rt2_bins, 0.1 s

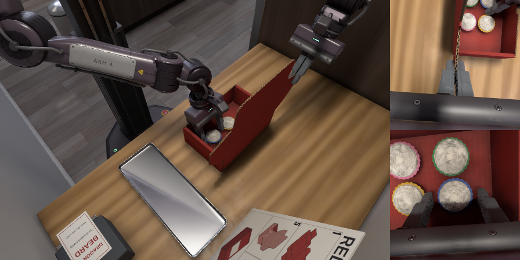R 479 15 828, 31 0 -95, 0 -100 0, 64. L 579 217 983, -4 -45 -89, -100 0 5, 2. Base. Camera 743 -278 1448, -42 36 -84, 69 72 -4

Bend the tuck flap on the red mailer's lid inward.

0 128 128 141 128 128 128 106 128 128 128 128 128 128 254 128 128 128
